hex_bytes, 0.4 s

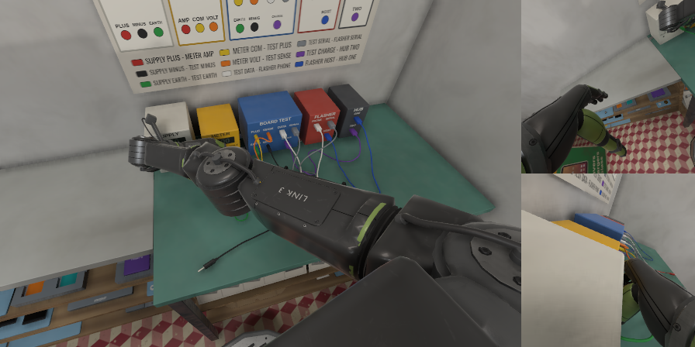R -140 539 523, 20 90 39, 92 -31 24, 8, tips 17 30 106, 18 61 108, 7 44 64, -10 42 57, -22 41 52. L -434 319 35, 1 100 0, 49 0 -87, 96, tips 15 12 123, 21 -106 124, 4 -106 125, -13 -107 122, -28 -104 102. Base. Head -29 49. Camera 576, 0 76 65, 100 0 0

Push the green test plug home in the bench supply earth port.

7F37FF7FD7F387C7E8E977FA81C8067FE7F38018007F88468017F48388057F982C7FF80A7FD800800800000800800800800800800800800800800800800800800800800800800800800
